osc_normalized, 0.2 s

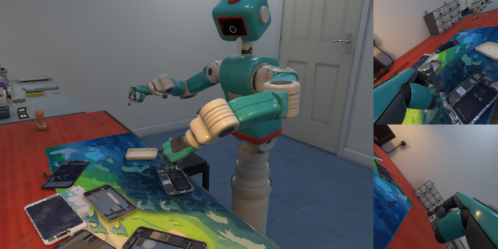R 409 -220 864, 67 3 -74, 74 4 67, 0, tips 14 29 53, 12 32 82, 4 29 49, -6 27 43, -15 25 40. L 478 223 831, -16 -46 -87, -94 34 -1, 4, tips 10 -22 83, 10 -41 83, 4 -29 42, -6 -27 38, -14 -27 34. Camera 745 728 1108, -49 -81 -31, -85 52 -1

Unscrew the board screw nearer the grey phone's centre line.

[0.000, 0.000, 0.000, 0.000, 0.000, 0.000, 1.00, 0.000, 0.000, 0.000, 0.000, 0.000, 0.000, 0.000, 0.000, 0.000, 0.000, 0.000, 0.000, 0.000, 0.000, 0.000, -0.002, -0.001, 0.006, 0.000, 0.000, 0.000, 1.00, 0.000, 0.000, 0.000, 0.000, 0.000, 0.000, 0.000, 0.000, 0.000, 0.000, 0.000, 0.000, 0.000, 0.000, 0.000]
